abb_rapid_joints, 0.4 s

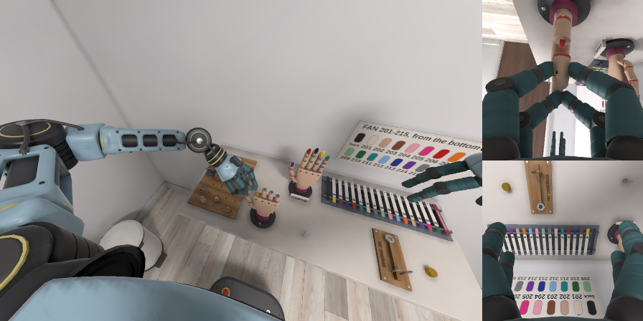R joints 114 72 -94 109 103 -105 -51, 419 -329 316, 0 0 -100, 0 100 0, 112, tips 19 -66 131, 19 66 131, -19 66 131, -19 -66 131. L joints 89 65 -104 120 -62 44 41, 402 90 170, 0 -71 -71, 100 6 -6, 9, tips 18 11 129, 19 -14 131, -19 -6 130, -19 3 130. Torso joints 719. Base. Camera 127 25 617, 63 22 -75, 33 -94 0
T_ROB_R: MoveAbsJ [113.8,72.2,-93.7,109.2,103.3,-105.5,-51.4], vmax, fine, tool0;
T_ROB_R: g_MoveTo 111.7;
T_ROB_R: Set_thumb [18.6,-65.9,131.1];
T_ROB_R: Set_index [18.6,65.7,131.2];
T_ROB_R: Set_middle [-18.6,65.7,131.2];
T_ROB_R: Set_ring [-18.6,-65.7,131.2];
T_ROB_L: MoveAbsJ [88.7,65.3,-103.7,119.7,-62.4,44.0,41.3], vmax, fine, tool0;
T_ROB_L: g_MoveTo 8.9;
T_ROB_L: Set_thumb [18.4,11.1,129.4];
T_ROB_L: Set_index [18.6,-14.0,130.5];
T_ROB_L: Set_middle [-18.6,-5.7,130.0];
T_ROB_L: Set_ring [-18.6,3.2,129.8];
Set_torso [719.2];
Set_base [0.0,0.0,0.0];

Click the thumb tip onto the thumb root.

T_ROB_R: MoveAbsJ [113.9,72.2,-93.7,109.3,103.3,-105.5,-51.4], vmax, fine, tool0;
T_ROB_L: MoveAbsJ [88.7,65.1,-103.9,119.7,-62.2,43.7,41.2], vmax, fine, tool0;
T_ROB_L: g_MoveTo 0.0;
T_ROB_L: Set_thumb [18.4,-4.7,122.5];
T_ROB_L: Set_index [18.6,13.8,115.6];
T_ROB_L: Set_middle [-18.6,19.2,114.0];
T_ROB_L: Set_ring [-18.6,-20.6,113.9];
Set_base [-0.1,0.0,0.0];
